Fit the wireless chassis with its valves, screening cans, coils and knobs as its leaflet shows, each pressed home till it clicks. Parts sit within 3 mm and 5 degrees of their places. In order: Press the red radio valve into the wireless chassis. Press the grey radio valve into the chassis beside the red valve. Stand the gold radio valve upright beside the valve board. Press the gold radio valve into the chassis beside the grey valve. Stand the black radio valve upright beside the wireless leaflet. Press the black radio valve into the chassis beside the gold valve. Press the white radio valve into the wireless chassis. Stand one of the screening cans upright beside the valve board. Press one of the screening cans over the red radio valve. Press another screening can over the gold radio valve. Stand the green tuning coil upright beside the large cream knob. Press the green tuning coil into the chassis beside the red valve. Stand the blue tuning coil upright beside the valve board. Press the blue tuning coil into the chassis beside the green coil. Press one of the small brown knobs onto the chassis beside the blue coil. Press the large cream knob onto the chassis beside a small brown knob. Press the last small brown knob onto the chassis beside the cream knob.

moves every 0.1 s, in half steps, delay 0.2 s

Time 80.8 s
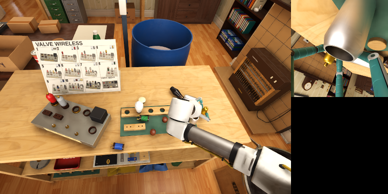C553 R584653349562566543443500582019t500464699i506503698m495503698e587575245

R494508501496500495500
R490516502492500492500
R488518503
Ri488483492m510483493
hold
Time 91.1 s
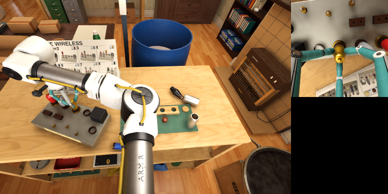C553 R419640345500600501442499582024t500482698i516510699m484509698e501580302

Rt500510497i486492495m513492495
Rt500500501i500500501m500500501
Rt500499500i501500500m499500500
Rt500499500i501501500m499501500
Rt500498499i501501499m499501499
Rt500498500i502501500m498501500
Rt500491500i508504500m492504500
Rt500492501i508504500
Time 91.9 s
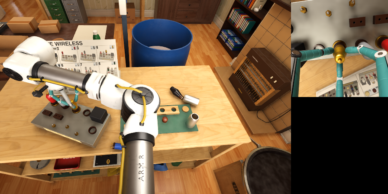C553 R419641345500600502442498582030t500479698i519511699m482511698e501580302

Ri505503500m494503501
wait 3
Rt500499500
hold
R499486498
R499464498
R501440497e492470501
R504424498499498498500e491460500
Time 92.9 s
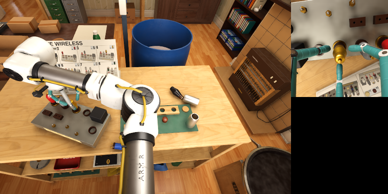C553 R419641345500600502442499582048t500469699i526515699m474515700e501580302

R521422504499492498500
R549432511498482496500
R587446523497470493500
R619460533496456491500e567472494
R644472539494448487500e582468488
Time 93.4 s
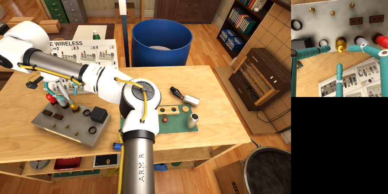C553 R422629345500600501440499580048t500469699i526515699m474515700e502574302

R657482545493442488500e586472486
R663488544491442489500
R664496546491440489500e577490486
R664502546490440487500e574484480
R664504546488440488500
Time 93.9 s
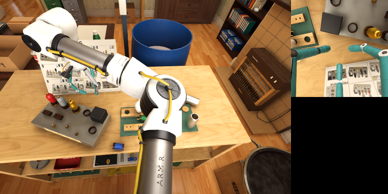C553 R445623352506600499419506559048t500469699i526515699m474515700e517568300

R663506544488440488500
R663512544486440489500
R664518546486440489500
R662520547484440489500e536512488
R662524545485442491500e533512490
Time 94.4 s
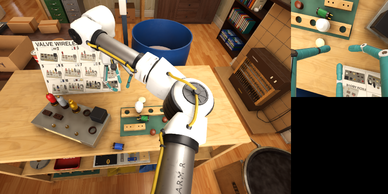C553 R478624361514599496404515522048t500469699i526515699m474515700e530567296

R663526544483442492500e525512491
R662532545483442492500e514514498
R662536545483442490500e504516500
R656546543481442491500e491522504
R656554541481444491500e480524509
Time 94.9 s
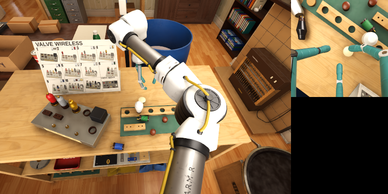C553 R514630371523597492405521478048t500469699i526515699m474515700e537569294

R644564539482448493500
R628574533484454494500
R601576526489464494500
R567574514492476497500
R537556505497486497500
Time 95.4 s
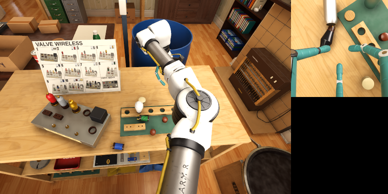C553 R544641380530595488420519443048t500469699i526515699m474515700e534574296

R515534500
R505514496
hold
hold
hold
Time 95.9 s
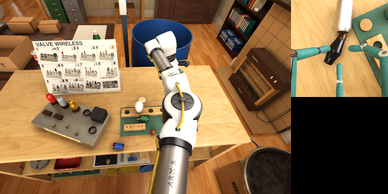C553 R553652383533594488427517434048t500469699i526515699m474515700e529579298

hold
hold
R497496488
R496496486
hold
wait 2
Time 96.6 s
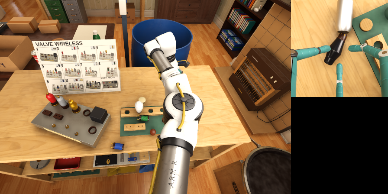C553 R553652383533594488427518434048t500469699i526515699m474515700e530579297

hold
hold
Rt500488501i494496501m507496500
Rt500487502
Rt500487501i493496500m507496500
Rt500489500i495497500m504498500
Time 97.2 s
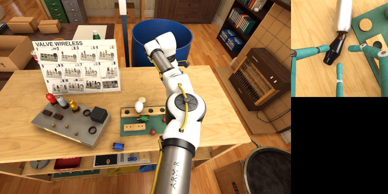C553 R553652382533594488427518434048t500463700i524514700m477513700e531579297

Rt500491499
Rt500491499i498499500
hold
hold
hold
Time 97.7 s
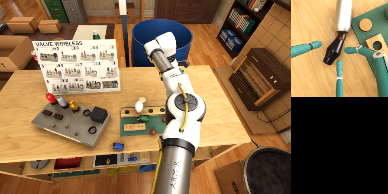C553 R553652382533594488427518434050t500446700i517510700m483510700e531579297

R497518493
R497538493
R495556493
R497558493
R499540492
hold
